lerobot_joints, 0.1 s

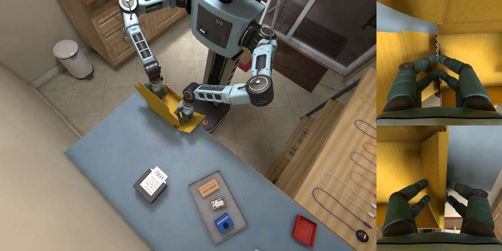R joints 92 31 -117 101 -93 64 -19, 440 -105 38, 0 0 -100, -1 -100 0, 33, tips 19 -28 130, 19 22 130, -19 22 129, -19 -27 131. L joints 98 34 -124 111 -112 55 -9, 461 116 46, 26 -4 -97, -7 -100 2, 0, tips 18 2 130, 19 -10 130, -19 -7 129, -19 5 129. Torso joints 726. Base. Camera 779 396 963, -31 -23 -93, -66 75 3
{"right_j1.pos": 92.2, "right_j2.pos": 30.8, "right_j3.pos": -116.7, "right_j4.pos": 100.9, "right_j5.pos": -93.1, "right_j6.pos": 64.2, "right_j7.pos": -19.2, "right_grip.pos": 30, "right_thumb_x.pos": 18.8, "right_thumb_y.pos": -27.7, "right_thumb_z.pos": 130.3, "right_index_x.pos": 18.6, "right_index_y.pos": 21.8, "right_index_z.pos": 129.6, "right_middle_x.pos": -18.6, "right_middle_y.pos": 22.4, "right_middle_z.pos": 129.5, "right_ring_x.pos": -18.6, "right_ring_y.pos": -27.2, "right_ring_z.pos": 130.7, "left_j1.pos": 98.3, "left_j2.pos": 34.2, "left_j3.pos": -124.3, "left_j4.pos": 110.9, "left_j5.pos": -111.5, "left_j6.pos": 55.3, "left_j7.pos": -8.6, "left_grip.pos": 0, "left_thumb_x.pos": 17.9, "left_thumb_y.pos": 2.4, "left_thumb_z.pos": 129.9, "left_index_x.pos": 18.6, "left_index_y.pos": -9.8, "left_index_z.pos": 129.7, "left_middle_x.pos": -18.6, "left_middle_y.pos": -7.4, "left_middle_z.pos": 129.3, "left_ring_x.pos": -18.6, "left_ring_y.pos": 4.9, "left_ring_z.pos": 129.4, "t1.pos": 726.4, "forward.pos": 0.0, "left.pos": 0.0, "turn_left.pos": 0.0}

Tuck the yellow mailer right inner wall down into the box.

{"right_j1.pos": 92.0, "right_j2.pos": 30.7, "right_j3.pos": -116.8, "right_j4.pos": 100.6, "right_j5.pos": -93.1, "right_j6.pos": 64.2, "right_j7.pos": -19.5, "right_grip.pos": 23, "right_thumb_x.pos": 18.8, "right_thumb_y.pos": -22.7, "right_thumb_z.pos": 129.8, "right_index_x.pos": 18.6, "right_index_y.pos": 17.3, "right_index_z.pos": 129.1, "right_middle_x.pos": -18.6, "right_middle_y.pos": 18.0, "right_middle_z.pos": 129.0, "right_ring_x.pos": -18.6, "right_ring_y.pos": -18.3, "right_ring_z.pos": 129.2, "left_j1.pos": 98.2, "left_j2.pos": 34.1, "left_j3.pos": -124.4, "left_j4.pos": 110.7, "left_j5.pos": -111.5, "left_j6.pos": 55.2, "left_j7.pos": -8.8, "left_grip.pos": 0, "left_thumb_x.pos": 18.0, "left_thumb_y.pos": -20.8, "left_thumb_z.pos": 115.6, "left_index_x.pos": 18.6, "left_index_y.pos": 27.8, "left_index_z.pos": 101.0, "left_middle_x.pos": -18.6, "left_middle_y.pos": 28.6, "left_middle_z.pos": 100.3, "left_ring_x.pos": -18.6, "left_ring_y.pos": -31.2, "left_ring_z.pos": 97.9, "t1.pos": 726.4, "forward.pos": 0.0, "left.pos": 0.0, "turn_left.pos": 0.0}
